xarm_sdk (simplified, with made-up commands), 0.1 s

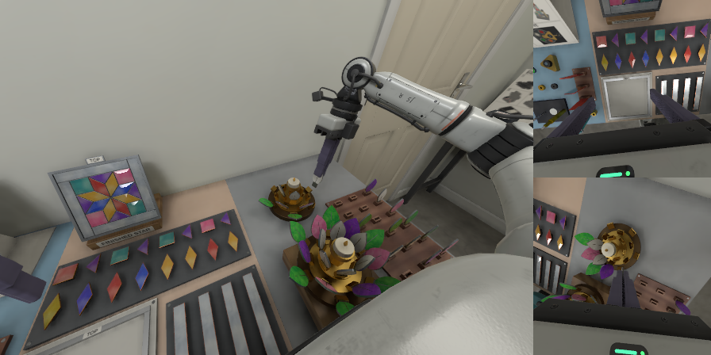R 445 -366 138, -6 23 -97, 17 -96 -24, 2. L 350 270 218, 0 0 -100, 0 -100 0, 128. Base. Camera 145 -38 478, 67 -33 -66, -44 -90 0
right.set_servo_cartesian([445.4, -366.4, 137.6, -166.3, 0.7, 10.5])
right.set_gripper_position(15)
left.set_servo_cartesian([349.8, 269.6, 218.4, -180.0, 0.0, 0.1])
left.set_gripper_position(850)
base.move(0.0, 0.0, 0.0)

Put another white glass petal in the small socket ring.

right.set_servo_cartesian([476.7, -358.9, 125.7, -165.1, 0.2, 2.2])
right.set_gripper_position(0)
left.set_servo_cartesian([350.2, 269.5, 218.9, -180.0, 0.0, 0.1])
base.move(-0.1, 0.1, 0.0)
